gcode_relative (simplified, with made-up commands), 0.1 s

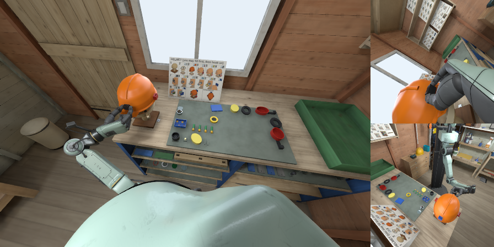R 629 -64 238, 67 -74 10, -74 -67 -2, 11, tips 20 36 148, 21 78 150, 9 54 75, -14 52 67. Base. Head -36 52. Camera 92 -44 680, 50 -36 -78, -59 -81 0

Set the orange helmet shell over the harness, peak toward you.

G91 G1 X0.5 Y0.7 Z-10.1 A0.2 B0.3 C-0.2 S0.0
